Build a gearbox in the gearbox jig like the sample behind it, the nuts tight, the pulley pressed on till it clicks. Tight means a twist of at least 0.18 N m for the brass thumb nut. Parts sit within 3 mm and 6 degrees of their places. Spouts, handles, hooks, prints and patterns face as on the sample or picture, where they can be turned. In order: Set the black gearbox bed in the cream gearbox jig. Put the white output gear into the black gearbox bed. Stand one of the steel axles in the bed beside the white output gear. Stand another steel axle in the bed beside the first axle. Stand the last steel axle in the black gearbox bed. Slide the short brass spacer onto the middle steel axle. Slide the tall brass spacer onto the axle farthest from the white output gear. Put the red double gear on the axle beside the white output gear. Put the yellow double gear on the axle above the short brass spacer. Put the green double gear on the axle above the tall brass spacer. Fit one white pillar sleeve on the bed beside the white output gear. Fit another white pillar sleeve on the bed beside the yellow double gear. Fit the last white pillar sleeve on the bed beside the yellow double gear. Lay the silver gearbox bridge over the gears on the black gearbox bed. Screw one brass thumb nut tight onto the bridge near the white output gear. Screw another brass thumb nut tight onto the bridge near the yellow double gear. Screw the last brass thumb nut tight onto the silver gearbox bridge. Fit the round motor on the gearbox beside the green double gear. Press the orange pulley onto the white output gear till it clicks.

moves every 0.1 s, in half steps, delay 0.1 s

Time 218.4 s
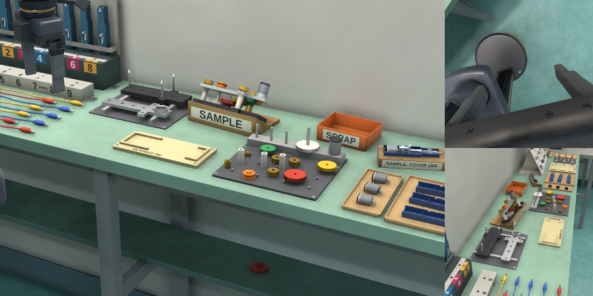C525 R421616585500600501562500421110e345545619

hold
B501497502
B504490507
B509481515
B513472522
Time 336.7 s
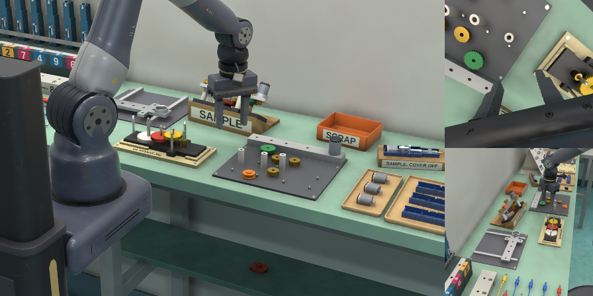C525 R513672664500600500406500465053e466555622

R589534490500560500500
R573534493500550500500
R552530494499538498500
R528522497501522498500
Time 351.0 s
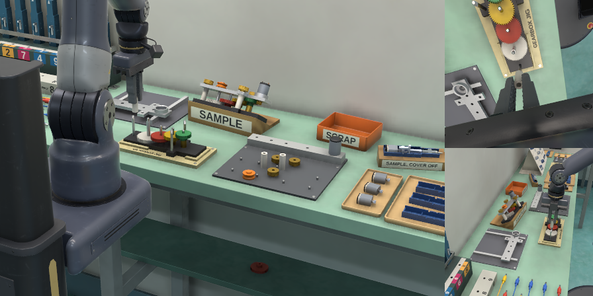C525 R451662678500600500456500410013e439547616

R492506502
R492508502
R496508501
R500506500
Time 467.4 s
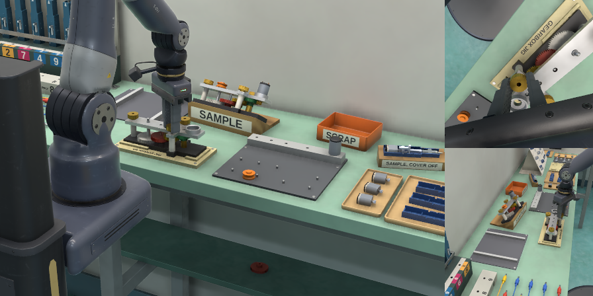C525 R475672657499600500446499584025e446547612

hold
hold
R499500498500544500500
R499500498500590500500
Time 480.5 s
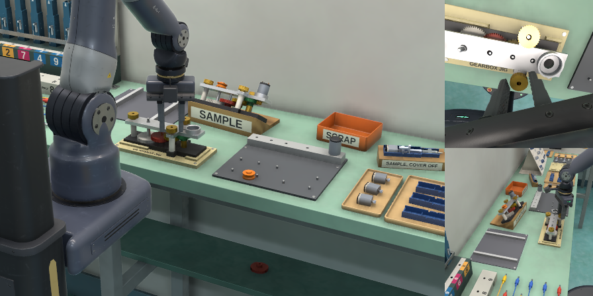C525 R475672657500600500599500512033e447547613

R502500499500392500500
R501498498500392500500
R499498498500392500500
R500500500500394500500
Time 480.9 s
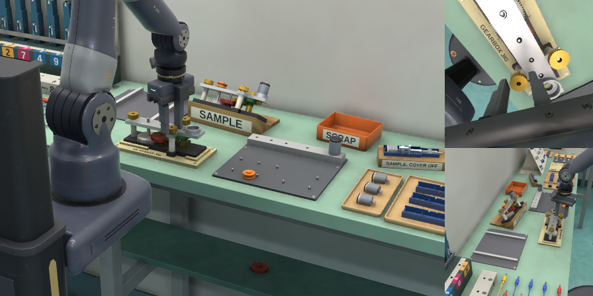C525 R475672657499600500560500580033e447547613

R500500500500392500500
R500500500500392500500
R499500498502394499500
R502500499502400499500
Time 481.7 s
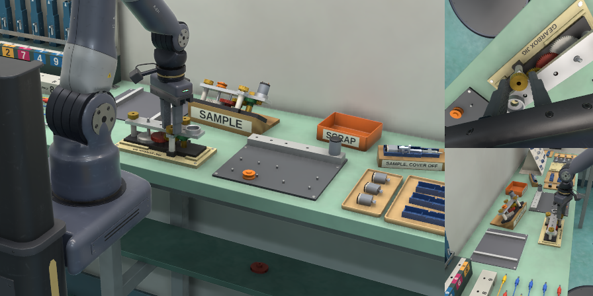C525 R475672657500600501436499577033e446547613

hold
R500500500500500500467
hold
hold
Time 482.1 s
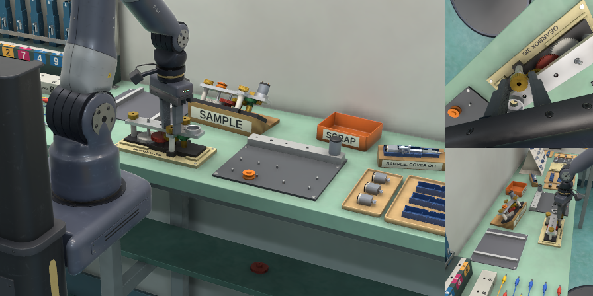C525 R475672657500600500435499576028e447547613

hold
hold
hold
R502498499500546500500
R502498499500592500500
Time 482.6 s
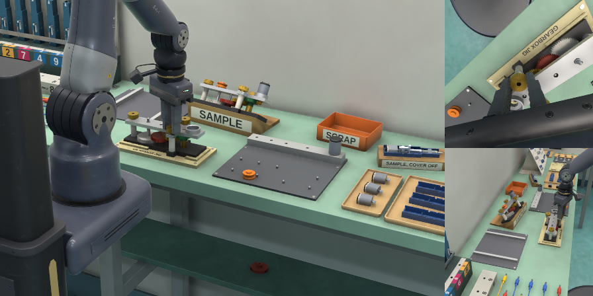C525 R475672657500600500438499578025e447547613

R499498498500610500500
R499498498500608500500
R500498500500610500500
R502498499500610500500
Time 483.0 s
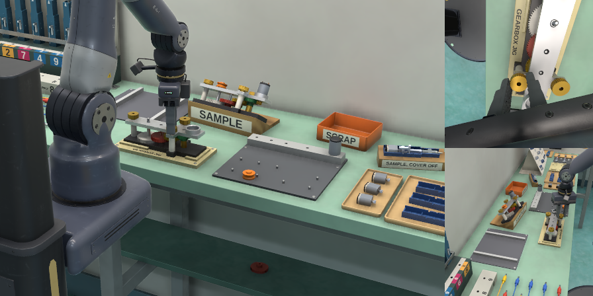C525 R475672657500600500514500599025e447547613

R500498500500608500500
R500498500500610500500
R499498498500610500500
R501498498500610500500
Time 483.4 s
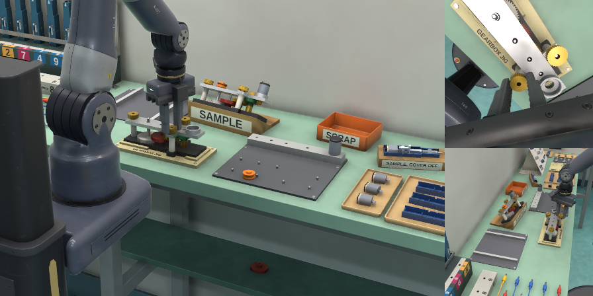C525 R475672657500600500581500558025e447547613

R501498498500612500500
R500498500500608500500
R500498500500608500500
R500498500500610500500
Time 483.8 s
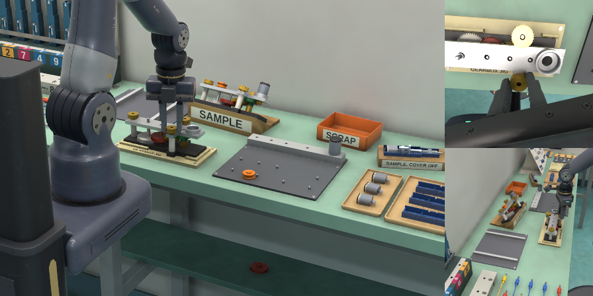C525 R475672657500600500598501480025e447547613

R500498500500608500500
R500498500500608500500
R499498498500610500500
R499498498500608500500
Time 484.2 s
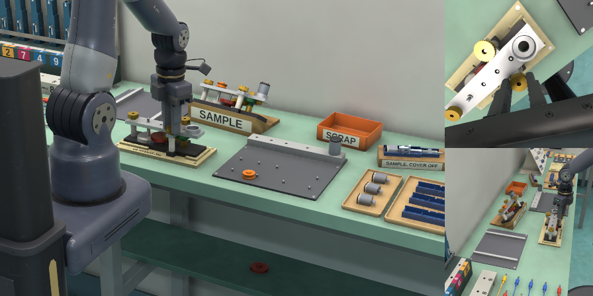C525 R475672657499600500552500414025e447547613

R499498498500608500500
R500498500500608500500
R500498500500610500500
R500498500500610500500
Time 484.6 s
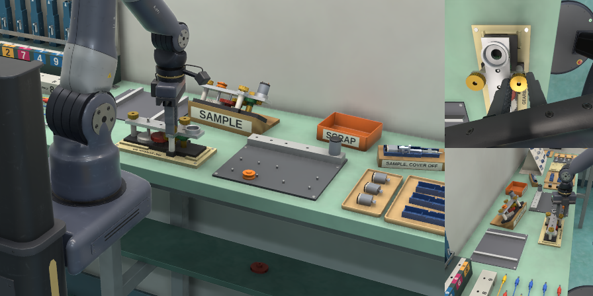C525 R475672657499600500474500403025e447547613

R501498498500610500500
R501498498500608500500
R500498500500610500500
R500498500500610500500
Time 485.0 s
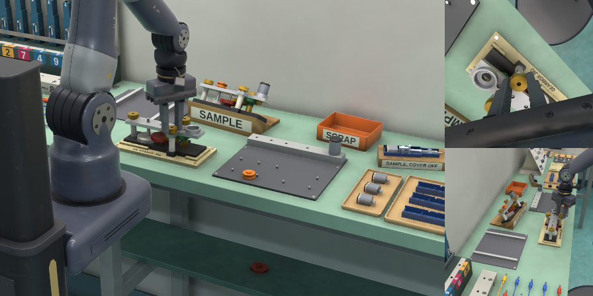C525 R475672657499600500411500454025e447547613

R500498500500608500500
R500498500500602500500
R499498498500566500500
hold
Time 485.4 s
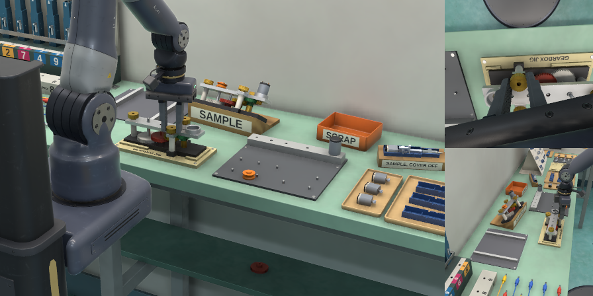C525 R475672657499600500404500527025e447547613

R500498500500504500500
hold
hold
R499498498500496500510
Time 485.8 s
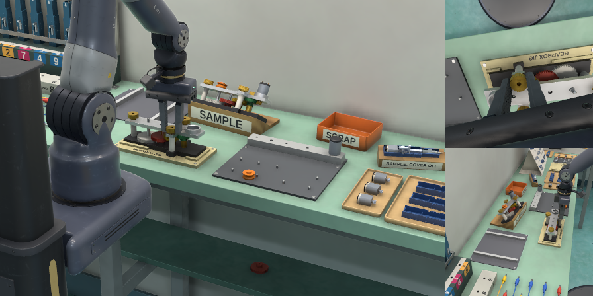C525 R475672657500600500405500531025e447547613

R499498498500486500507
R499498498500450500500
R502500499502414499500
R502500499500396500500
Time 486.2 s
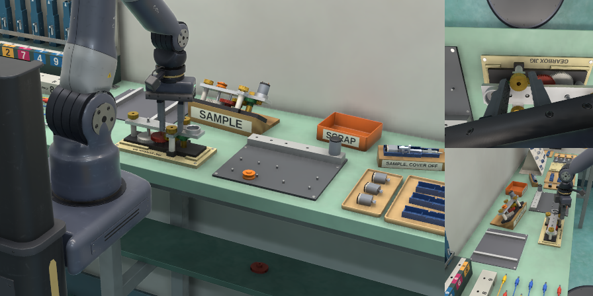C525 R475672657500600500400500506032e447547613

R499500498500392500500
R500500500501394502500
R500500500500394500500
R502500499500390500500
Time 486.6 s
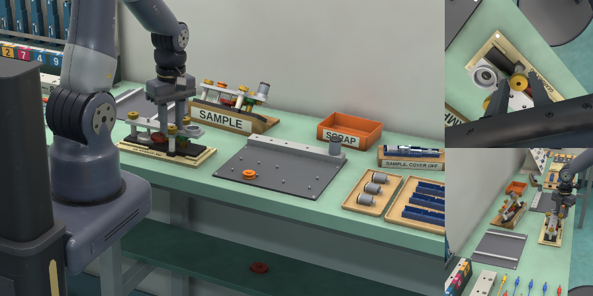C525 R475672657499600500426500432032e447547613

R499498498500394500500
R499498498500392500500
R499500498500392500500
R502500499500392500500
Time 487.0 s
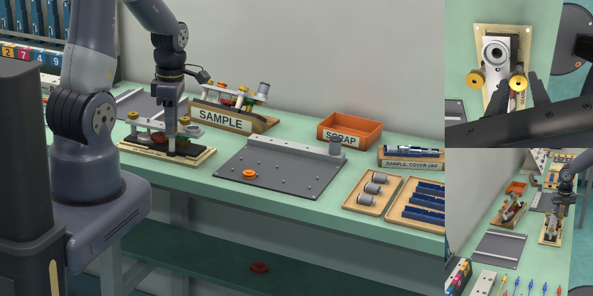C525 R475672657500600500498500400032e446547613

R502500499500392500500
R500500500500392500500
R499500498500392500500
R499500498500394500500
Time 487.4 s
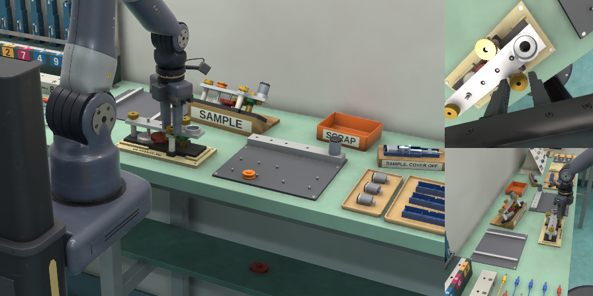C525 R475672657500600501571501429032e447547613

R500500500500392500500
R500500500500394500500
R500500500500394500500
R501500498500394500500
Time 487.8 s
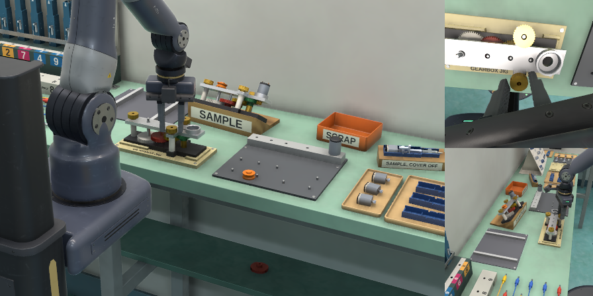C525 R475672657500600501600500503032e447547613

R501498498500394500500
R499498498500394500500
R500500500500392500500
R500500500500392500500
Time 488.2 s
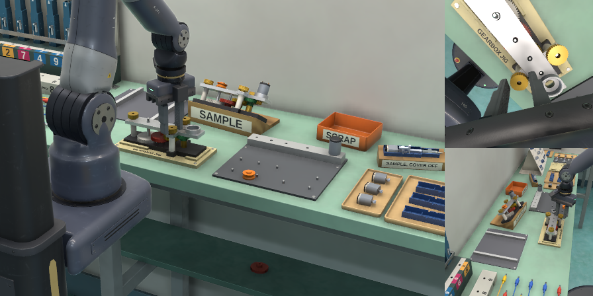C525 R475672657499600501567500574032e447547613

R500500500500394500500
R500500500502394499500
R502500499502392499500
R501498498500392500500
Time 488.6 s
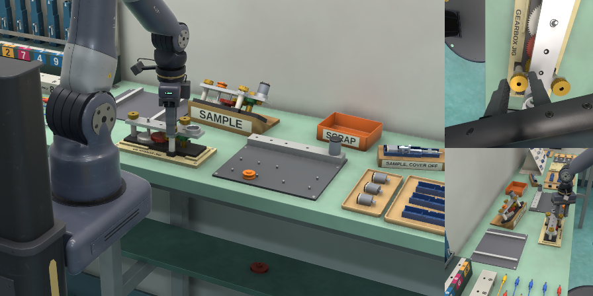C525 R475672657499600501493499600032e447547613

R499498498500400500500
R500500500500430500500
R500500500500468500500
R500500500500488500500
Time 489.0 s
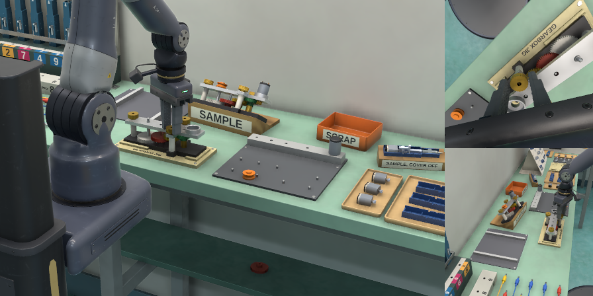C525 R475672657499600500437499578032e447547613

hold
hold
R501498498500500500468
hold
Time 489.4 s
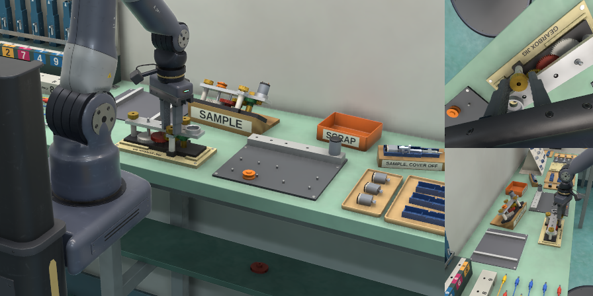C525 R475672657499600500435499576032e447547613

hold
R500500500
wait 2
R500500500500546500500
R500500500500592500500
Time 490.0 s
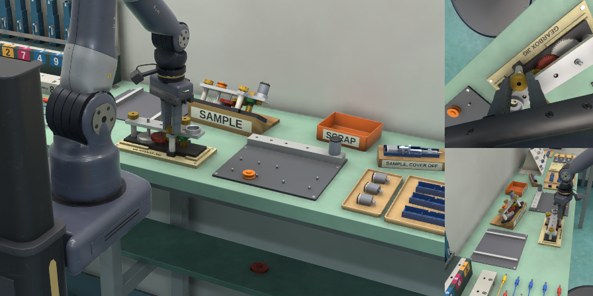C525 R475672657499600500435499576025e447547613

R500500500500608500500
R500500500500610500500
R500500500500612500500
R500500500500610500500
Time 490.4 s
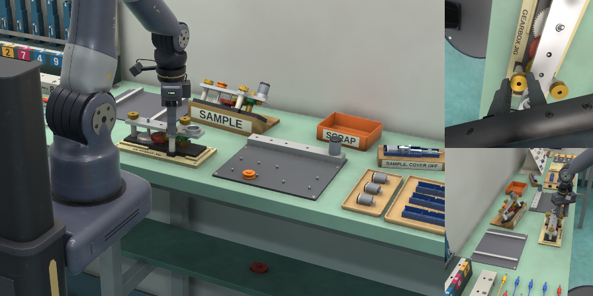C525 R475672657499600500503500600025e447547613

R500500500500610500500
R499500498500610500500
R499500498500610500500
R499500498500608500500
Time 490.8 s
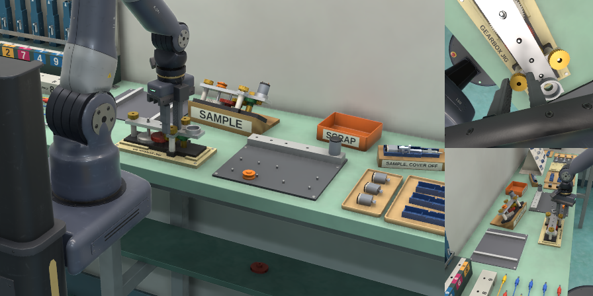C525 R475672657499600501575500566025e447547613

R500500500500612500500
R500500500500610500500
R502500499500610500500
R502500499500608500500
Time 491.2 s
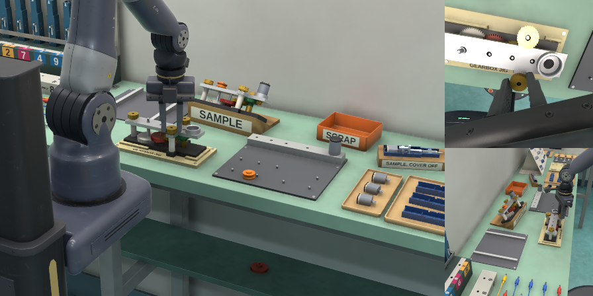C525 R475672657500600501599500489025e447547613

R499500498500610500500
R499500498500610500500
R500500500500610500500
R500500500501608502500
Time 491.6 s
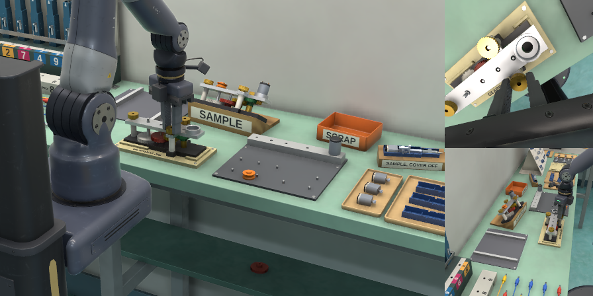C525 R475672657500600501560501420025e447547613

R500498500501610502500
R500498500501610502500
R500498500501610502500
R500498500500608500500
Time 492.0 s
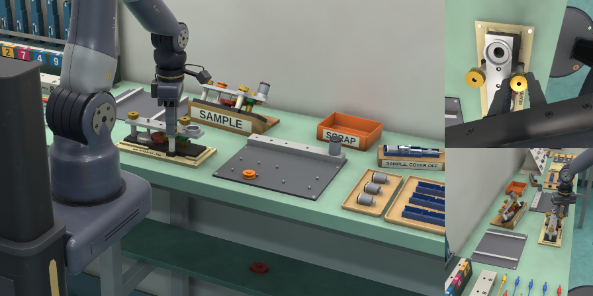C525 R475672657500600500482500402025e447547613

R500498500500610500500
R500500500500612500500
R500500500502610499500
R499498498500608500500
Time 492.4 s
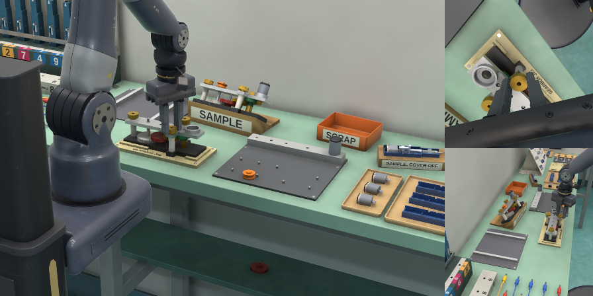C525 R475672657500600500416500446025e447547613

R500498500500612500500
R502498499502602499500
R500500500500472500500
hold
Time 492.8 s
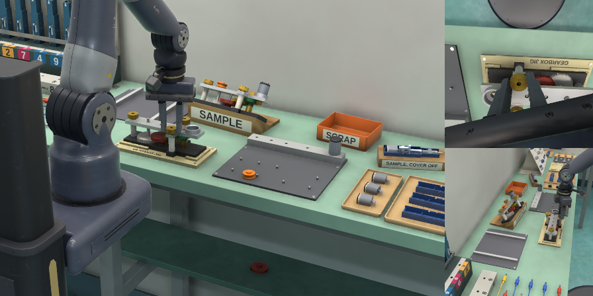C525 R475672657499600500402499520025e447547613

hold
R499500498500494500500
hold
R499500498500498500510
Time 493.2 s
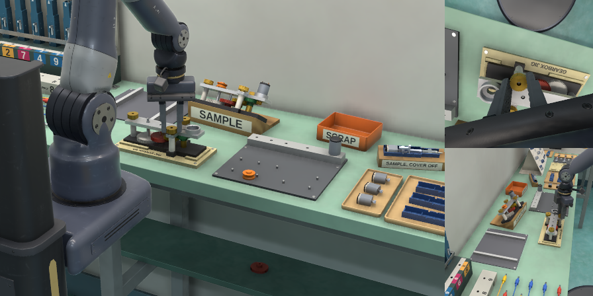C525 R475672657500600500400500491025e447547613

R499500498500498500507
hold
R500498500
hold
hold
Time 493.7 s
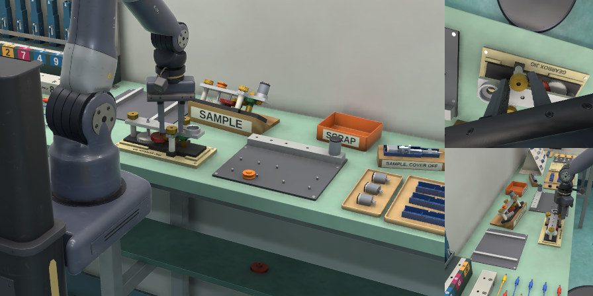C525 R475672657500600500400500490032e447547613

R506480498
R518462499500498500500
R551458497500492500500
R584466496500484500500
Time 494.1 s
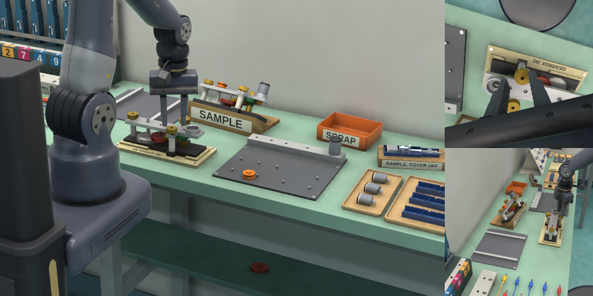C525 R477667657500600500401500489032e445547611

R600478496500476500500
R603488497500470500510
R601494497500468500500
R603498497500466500500
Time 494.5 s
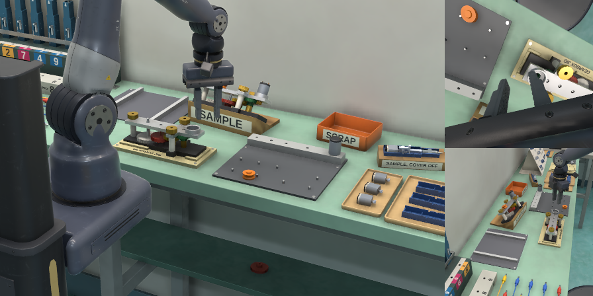C525 R499663657499600500405499470038e452548612

R603500497499466498500
R602502495499466498500
R602504495499468498500
R601506497500468500500
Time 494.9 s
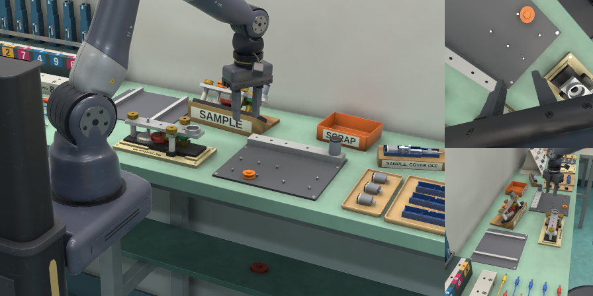C525 R522663656499600500415499447042e465553617

R603506497500466500500
R601508497499466498500
R603510497501466498500
R600512496502468499500
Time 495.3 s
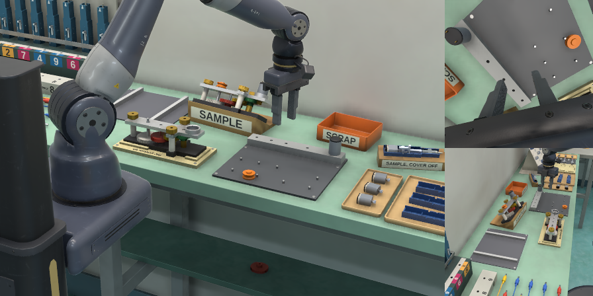C525 R544664656499600500431500427042e480561620

R600516496500468500500
R598518496499468498500
R582520496499472498500
R562518498499480498500
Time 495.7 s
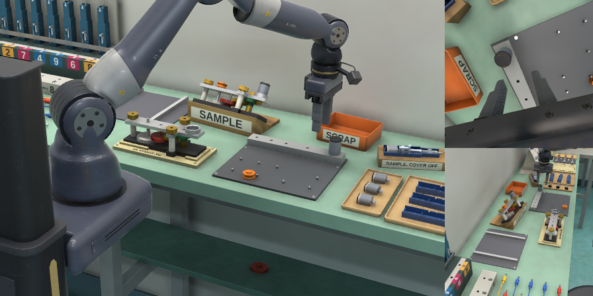C525 R566668656499600500450500413042e495573623

R537514498501490498500
R516510500502496499500
R504506499
hold
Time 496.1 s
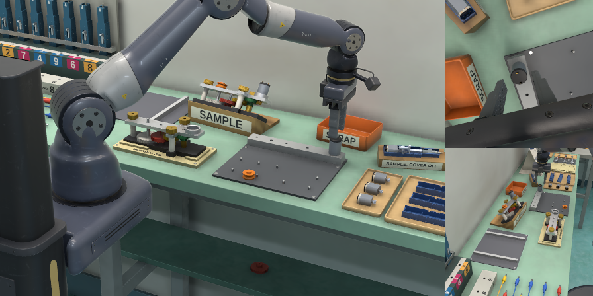C525 R573671656499600501457500410042e502581624

hold
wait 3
R496498499
hold
hold
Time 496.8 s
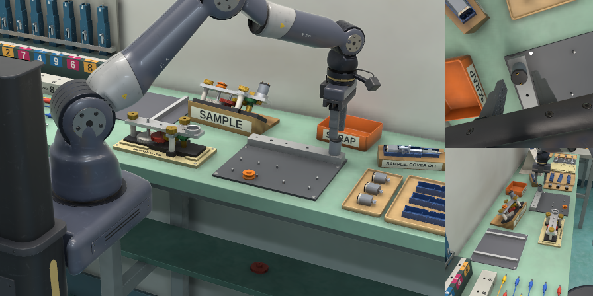C525 R573672656500600501457501410042e502581624

hold
R499504498499502498500
R499514498
R498532499
R498544501
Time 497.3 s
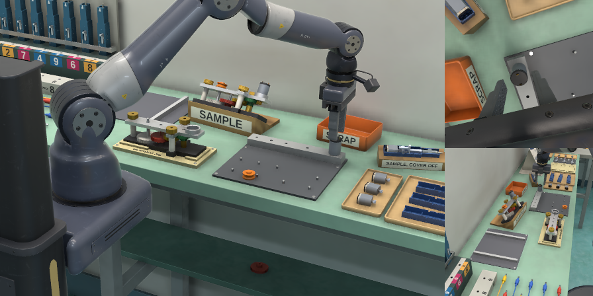C525 R573673656500600501456501410042e502581624

R498532501
hold
R499500498
R499498498500500500460
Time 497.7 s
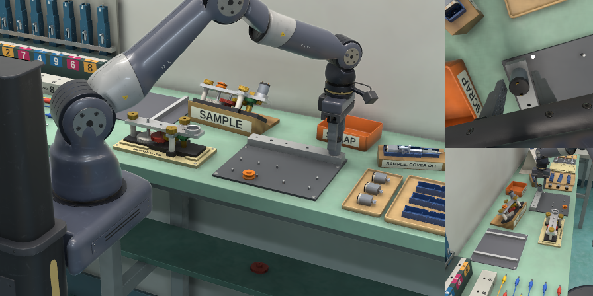C525 R573680656500600501456501410042e503584625

R498498499500500500460
R498498499500500500460
hold
hold
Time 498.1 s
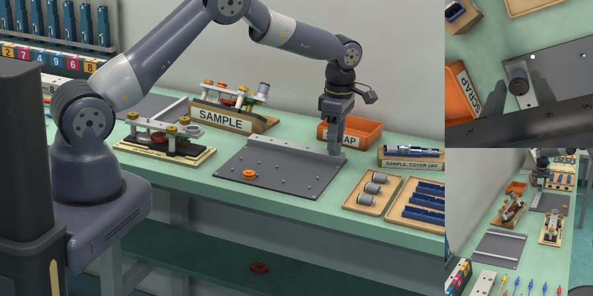C525 R573680656500600500456500410039e503584625

R498498499500500500466
hold
hold
R500498500
hold
